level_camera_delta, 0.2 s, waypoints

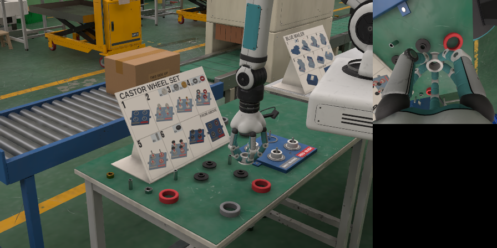R 189 626 1233, 0 100 0, -44 0 -90, 32, tips 0 -24 147, 22 -7 146, 14 19 147, -14 20 147, -24 -7 147. Base. Camera 722, 0 39 92, 100 -1 0

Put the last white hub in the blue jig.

R520500549500500500486t500511495i486505493m490487492r510485491l515505492
